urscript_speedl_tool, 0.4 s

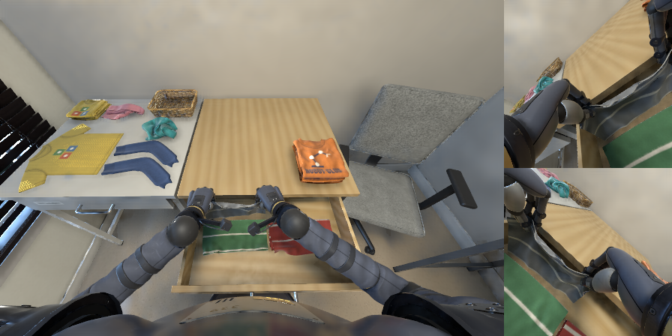R 29 592 299, -17 95 24, -31 -28 91, 0, tips 17 40 126, 23 53 126, 4 50 126, -12 47 122, -27 49 109. L -150 593 297, 1 96 28, -3 28 -96, 0, tips 15 -41 126, 20 -54 126, 4 -52 127, -12 -47 122, -28 -49 109. Base. Head 0 52. Camera 1408, 0 79 61, 100 0 0

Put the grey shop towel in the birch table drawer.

speedl(in_tool([0.005, -0.035, 0.036, 0.02, 0.01, 0.00]), a=5) # right
rq_move(255) # right
set_thumb([0.000, 0.000, 0.000]) # right
set_index([0.000, 0.000, 0.000]) # right
set_middle([0.000, 0.000, 0.000]) # right
set_ring([0.000, 0.000, 0.000]) # right
set_little([0.000, 0.000, 0.000]) # right
speedl(in_tool([0.001, 0.037, 0.036, -0.02, 0.00, 0.00]), a=5) # left
rq_move(255) # left
set_thumb([0.000, 0.000, 0.000]) # left
set_index([0.000, 0.000, 0.000]) # left
set_middle([0.000, 0.000, 0.000]) # left
set_ring([0.000, 0.000, 0.000]) # left
set_little([0.000, 0.000, 0.000]) # left
set_base([0.000, 0.000, 0.000])
set_head([0.00, 0.00])
